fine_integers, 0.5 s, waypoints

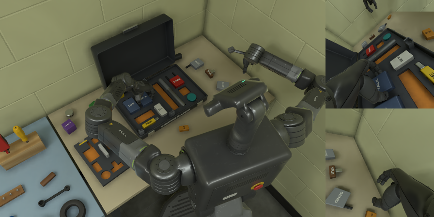R 502 -399 144, -1 0 -100, 77 -64 0, 44, tips 15 17 124, 24 76 125, 7 76 125, -10 40 66, -21 39 59. L 559 119 46, 0 0 -100, -25 97 0, 51, tips 15 -11 124, 23 -77 125, 7 -77 126, -10 -43 56, -22 -42 51. Base. Camera -319 355 1268, 53 -20 -82, -35 -94 0
50203,-39860,14353,28469,13268,-123,4389,1506,1738,12440,2357,7614,12532,663,7641,12512,-966,3986,6581,-2108,3923,5924,55877,11851,4583,4031,-31156,-16,5076,1470,-1127,12447,2322,-7696,12537,672,-7710,12579,-1000,-4324,5575,-2201,-4236,5079,0,0,0

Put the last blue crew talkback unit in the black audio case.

50206,-39866,14345,28470,13267,-126,4338,1533,1744,12451,2355,7619,12529,659,7654,12541,-976,3984,6549,-2086,3915,5929,55941,11864,5059,4029,-31152,-24,6084,1468,-563,12442,2355,-8309,12543,683,-8368,12579,-1029,-4263,5600,-2150,-4193,5109,2,-3,1
